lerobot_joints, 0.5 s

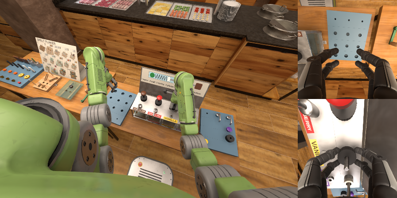R joints -20 16 19 82 108 161 133, 515 -35 162, 0 0 -100, 100 -7 0, 35, tips 19 -26 146, 18 25 146, -18 26 146, -18 -27 147. L joints 28 -4 81 34 124 142 4, 487 416 229, 0 0 -100, 4 100 0, 44, tips 18 30 146, 18 -30 147, -18 -30 147, -18 30 147. Torso joints 776. Base. Camera 101 22 830, 52 15 -84, 28 -96 0
{"right_j1.pos": -20.5, "right_j2.pos": 16.5, "right_j3.pos": 19.2, "right_j4.pos": 81.8, "right_j5.pos": 108.2, "right_j6.pos": 161.3, "right_j7.pos": 132.7, "right_grip.pos": 28, "right_thumb_x.pos": 18.9, "right_thumb_y.pos": -26.1, "right_thumb_z.pos": 145.8, "right_index_x.pos": 18.4, "right_index_y.pos": 25.2, "right_index_z.pos": 146.0, "right_middle_x.pos": -18.4, "right_middle_y.pos": 25.9, "right_middle_z.pos": 146.2, "right_ring_x.pos": -18.4, "right_ring_y.pos": -27.0, "right_ring_z.pos": 146.5, "left_j1.pos": 28.3, "left_j2.pos": -4.3, "left_j3.pos": 80.8, "left_j4.pos": 33.8, "left_j5.pos": 124.4, "left_j6.pos": 142.3, "left_j7.pos": 3.8, "left_grip.pos": 35, "left_thumb_x.pos": 18.1, "left_thumb_y.pos": 30.2, "left_thumb_z.pos": 146.4, "left_index_x.pos": 18.4, "left_index_y.pos": -29.7, "left_index_z.pos": 146.7, "left_middle_x.pos": -18.4, "left_middle_y.pos": -30.0, "left_middle_z.pos": 146.7, "left_ring_x.pos": -18.4, "left_ring_y.pos": 29.7, "left_ring_z.pos": 146.5, "t1.pos": 776.5, "forward.pos": 0.0, "left.pos": 0.0, "turn_left.pos": 0.0}

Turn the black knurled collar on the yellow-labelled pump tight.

{"right_j1.pos": -20.5, "right_j2.pos": 10.6, "right_j3.pos": 31.4, "right_j4.pos": 73.3, "right_j5.pos": 114.3, "right_j6.pos": 154.5, "right_j7.pos": 75.3, "right_grip.pos": 31, "right_thumb_x.pos": 19.0, "right_thumb_y.pos": -27.1, "right_thumb_z.pos": 145.9, "right_index_x.pos": 18.4, "right_index_y.pos": 27.2, "right_index_z.pos": 146.0, "right_middle_x.pos": -18.4, "right_middle_y.pos": 27.4, "right_middle_z.pos": 146.2, "right_ring_x.pos": -18.4, "right_ring_y.pos": -27.4, "right_ring_z.pos": 146.5, "left_j1.pos": 28.3, "left_j2.pos": -4.3, "left_j3.pos": 80.8, "left_j4.pos": 33.8, "left_j5.pos": 124.4, "left_j6.pos": 142.3, "left_j7.pos": 3.8, "left_grip.pos": 35, "left_thumb_x.pos": 18.1, "left_thumb_y.pos": 30.3, "left_thumb_z.pos": 146.3, "left_index_x.pos": 18.4, "left_index_y.pos": -29.8, "left_index_z.pos": 146.7, "left_middle_x.pos": -18.4, "left_middle_y.pos": -30.1, "left_middle_z.pos": 146.7, "left_ring_x.pos": -18.4, "left_ring_y.pos": 29.8, "left_ring_z.pos": 146.5, "t1.pos": 776.5, "forward.pos": 0.1, "left.pos": 0.0, "turn_left.pos": 0.0}
